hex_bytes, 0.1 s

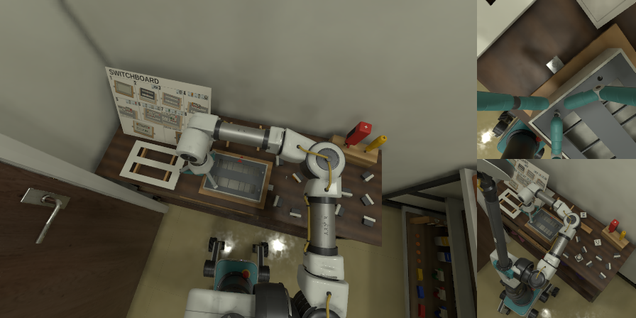R -130 812 236, 0 100 0, 100 0 9, 22, tips 0 -17 167, 15 8 167, -15 9 167. Base. Camera 862, 0 93 36, 100 0 0

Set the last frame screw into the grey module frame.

7EA80D7AA800800800E05800800800800800800800800800800800800
